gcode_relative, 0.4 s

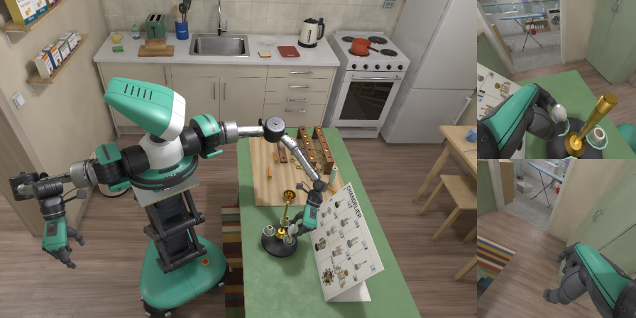R 328 -397 379, 12 22 -97, 87 -49 -1, 42, tips 15 8 124, 15 86 125, 6 44 75, -10 40 66, -21 39 59. L 495 370 164, -26 -45 -85, -90 43 5, 17, tips 15 -24 124, 15 -68 125, 7 -45 63, -11 -43 56, -22 -42 51. Base. Camera 1015 -260 1278, -62 40 -68, 52 86 4

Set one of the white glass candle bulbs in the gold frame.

T1 G91 G1 X0.0 Y0.0 Z0.0 A0.0 B0.0 C0.0 S42.2
T2 G91 G1 X0.0 Y0.0 Z-0.1 A-0.1 B-0.3 C-14.0 S2.3
